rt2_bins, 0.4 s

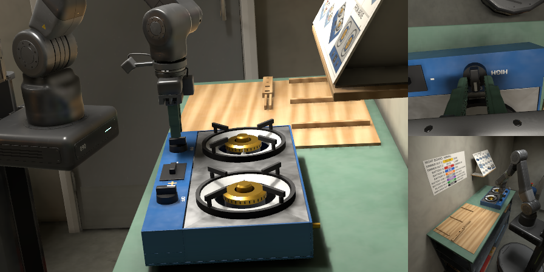R 464 -154 944, -1 0 -100, -31 95 0, 22. Base. Camera 1037 -1394 1416, -36 87 -34, 93 35 -8

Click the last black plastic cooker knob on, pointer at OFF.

0 97 140 187 128 128 128 69 128 128 128
